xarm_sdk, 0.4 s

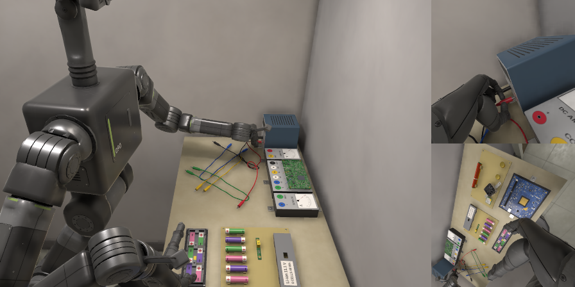R 301 -264 252, 19 94 -29, 23 -33 -92, 96, tips 15 -12 123, 21 106 124, 4 106 125, -13 107 122, -28 104 102. L 418 568 45, 30 33 -90, 12 -94 -31, 1, tips 18 -34 106, 19 -55 108, 7 -45 64, -10 -43 57, -22 -42 51. Base. Camera 441 -748 835, -13 84 -52, 99 16 1
right.set_servo_cartesian([301.1, -263.8, 251.8, -107.7, -16.0, -6.2])
right.set_gripper_position(850)
right.move_thumb(14.9, -12.0, 123.1)
right.move_index(21.1, 105.6, 124.2)
right.move_middle(4.0, 106.3, 125.3)
right.move_ring(-12.5, 106.7, 121.6)
right.move_little(-28.2, 104.4, 102.2)
left.set_servo_cartesian([417.7, 567.7, 44.8, -161.1, -18.6, 1.0])
left.set_gripper_position(6)
left.move_thumb(18.4, -34.2, 106.5)
left.move_index(19.4, -54.7, 108.5)
left.move_middle(6.7, -45.0, 63.6)
left.move_ring(-10.3, -43.2, 56.6)
left.move_little(-22.1, -42.0, 50.9)
base.move(0.0, 0.0, 0.0)

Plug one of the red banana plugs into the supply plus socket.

right.set_servo_cartesian([301.3, -263.8, 251.7, -107.8, -16.0, -6.2])
left.set_servo_cartesian([419.0, 567.1, 45.4, -161.1, -18.6, 1.0])
left.set_gripper_position(0)
left.move_thumb(19.3, -40.7, 103.6)
left.move_index(19.9, -48.1, 104.4)
left.move_middle(6.7, -45.0, 63.3)
left.move_ring(-10.3, -43.2, 55.6)
left.move_little(-21.7, -42.0, 50.8)
base.move(0.1, 0.0, 0.0)
